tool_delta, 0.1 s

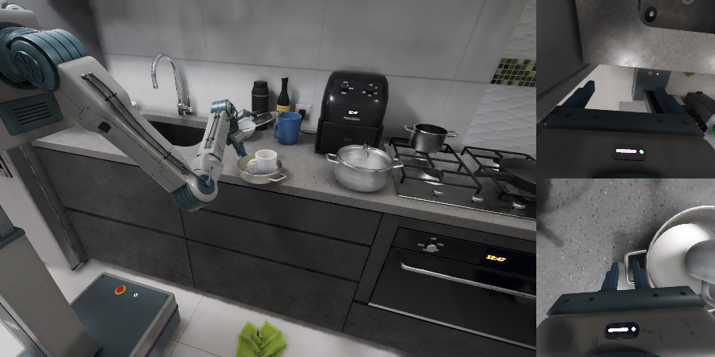R -97 469 964, 28 93 24, 65 0 -76, 25. L -939 212 1122, 0 100 0, 96 0 -28, 110. Camera 1411, 2 52 85, 100 -3 0

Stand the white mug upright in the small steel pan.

R496500510500500500500 L500500500
